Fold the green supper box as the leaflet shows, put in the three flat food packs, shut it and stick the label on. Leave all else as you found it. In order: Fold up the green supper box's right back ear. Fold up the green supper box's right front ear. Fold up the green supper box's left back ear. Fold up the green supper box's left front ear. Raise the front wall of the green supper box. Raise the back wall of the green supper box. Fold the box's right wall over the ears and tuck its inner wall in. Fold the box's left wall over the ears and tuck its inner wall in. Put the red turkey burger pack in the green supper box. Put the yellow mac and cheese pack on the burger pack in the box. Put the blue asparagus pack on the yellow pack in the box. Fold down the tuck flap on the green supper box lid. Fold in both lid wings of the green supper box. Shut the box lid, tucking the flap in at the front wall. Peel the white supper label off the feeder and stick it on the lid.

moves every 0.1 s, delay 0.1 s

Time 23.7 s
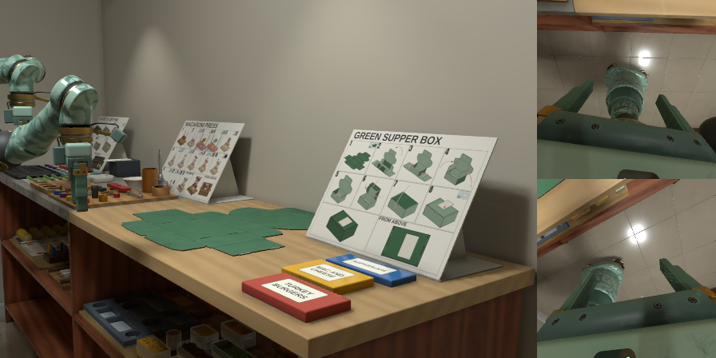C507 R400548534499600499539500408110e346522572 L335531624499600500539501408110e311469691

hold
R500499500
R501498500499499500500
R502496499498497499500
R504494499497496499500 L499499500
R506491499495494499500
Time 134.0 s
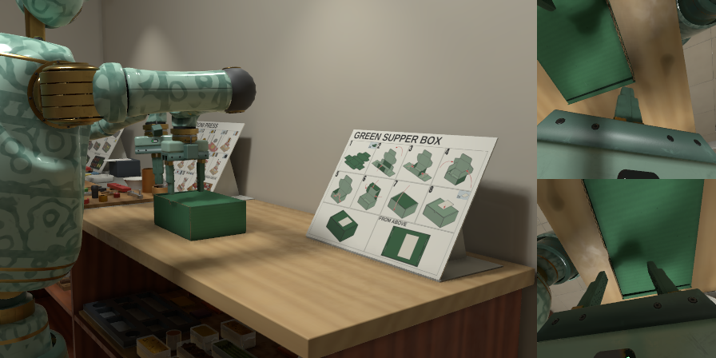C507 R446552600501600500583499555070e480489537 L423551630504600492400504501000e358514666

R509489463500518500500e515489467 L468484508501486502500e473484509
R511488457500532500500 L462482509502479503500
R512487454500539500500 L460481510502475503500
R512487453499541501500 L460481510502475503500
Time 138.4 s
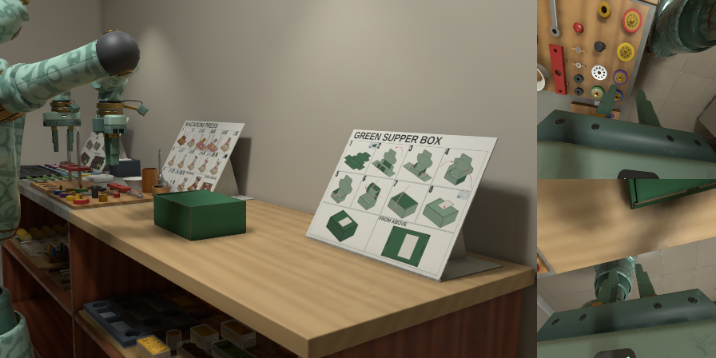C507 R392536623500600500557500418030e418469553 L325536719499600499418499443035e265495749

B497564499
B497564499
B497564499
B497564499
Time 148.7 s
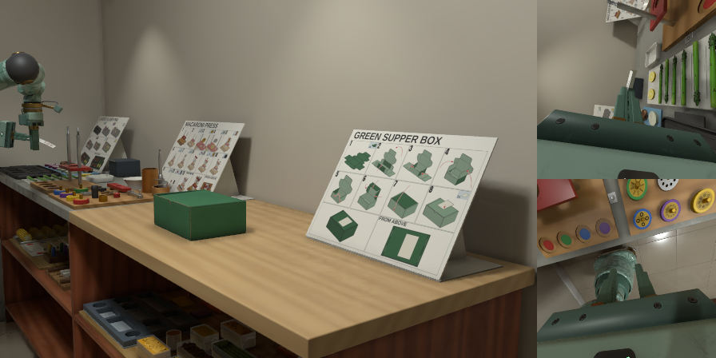C507 R293536744500600500555500417030e315469676 L246533852599517499483599500000e128487861

L469501490500510499500e490476488
L476501492500508499500e495483492
L485500495500505499500
hold
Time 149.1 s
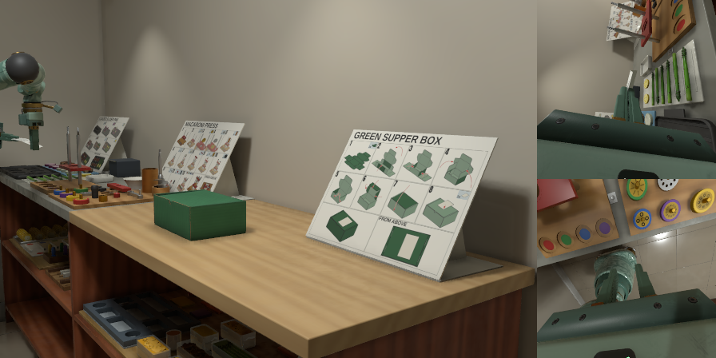C507 R293536744500600500555500417030e315469676 L231533848598514485486599502000e124476856

hold
hold
B500499500
B500496500
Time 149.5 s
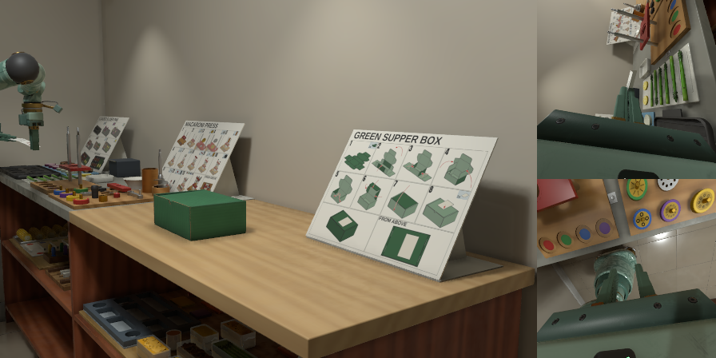C507 R293536744500600500555500417030e315469676 L229533848598514483486599503000e124475856

B500491500
B500487499
B500483499
B501479499
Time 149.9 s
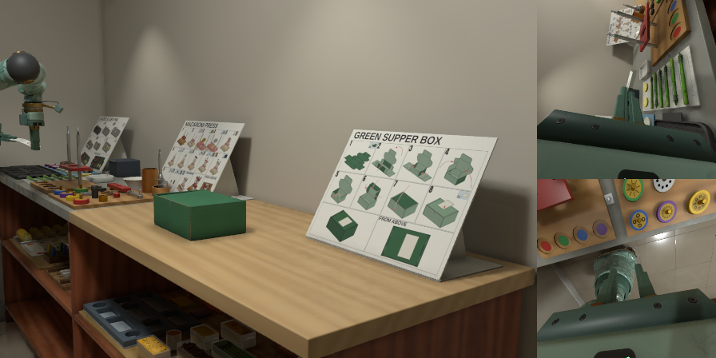C507 R295536741500600500555500417030e317469673 L231533845598514483486599503000e126475853

B501475500
B500472499
B500468499
B501465499
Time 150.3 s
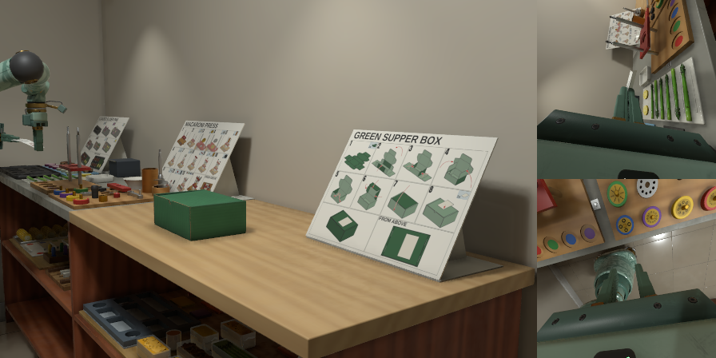C507 R301536733500600500555500417030e323469664 L238533837597514483486599503000e133475845

B501461499
B501458498
B500454498
B500451498
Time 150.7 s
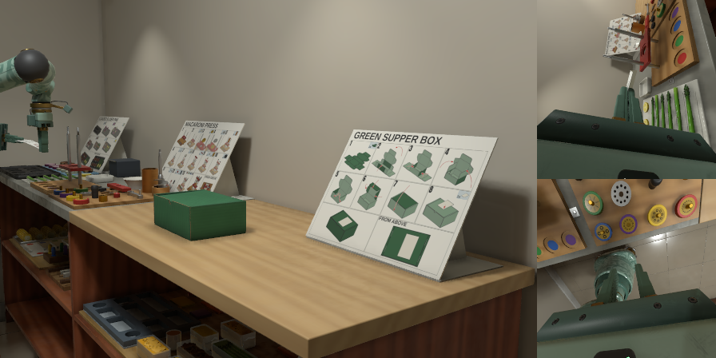C507 R310536721500600500555500416030e333469650 L247533825597514482486599503000e143475832

B501449498
B501447498
B501444498
B501441498
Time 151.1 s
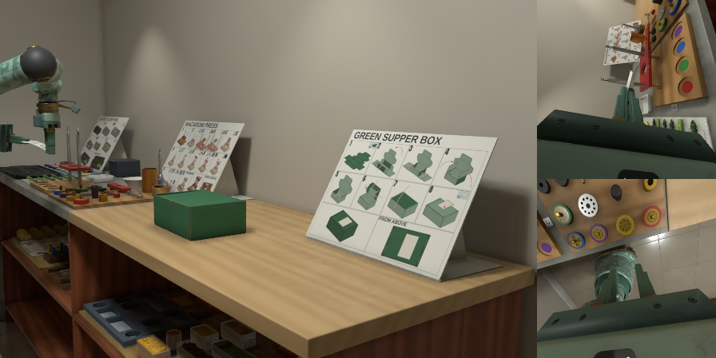C507 R324536700500600500554500416030e345469632 L262533805597514482486599503000e157475815

B501439498
B501438498
B501436498
B501435498
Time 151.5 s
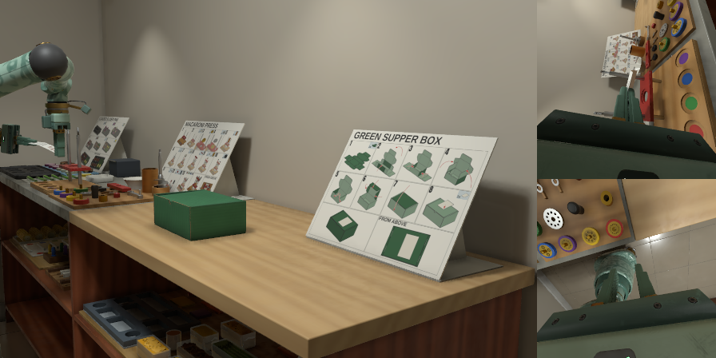C507 R340536678500600500554500416030e360469610 L278533783597514481486599503000e173475794

B501434498
B501433498
B501433497
B501433497
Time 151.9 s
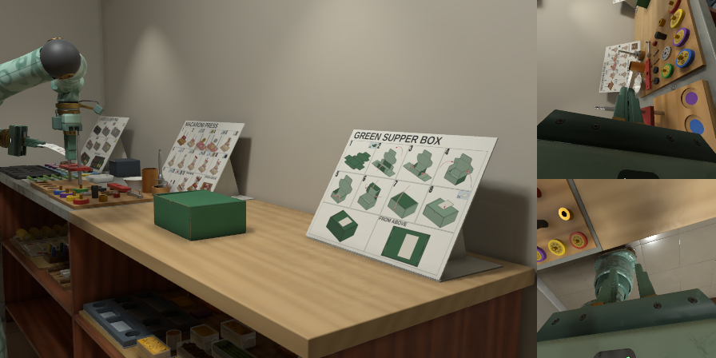C507 R357536654500600500553500415030e377469585 L296533760597514481486599503000e191475771

B501432498
B501432498
B501433498
B501434498
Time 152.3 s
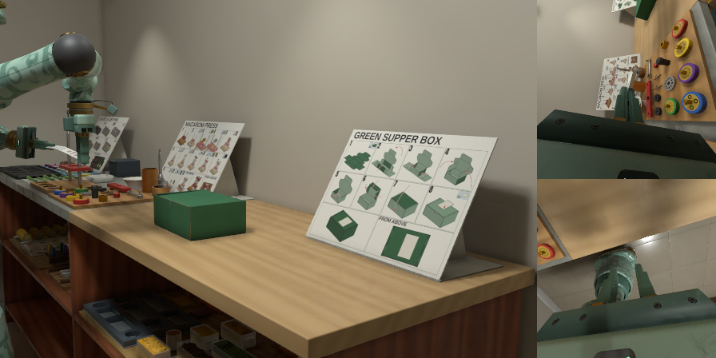C507 R374536629500600500553500415030e393469560 L314533735597514480486599503000e209475747

B501435498
B501436497
B501437497
B501438498
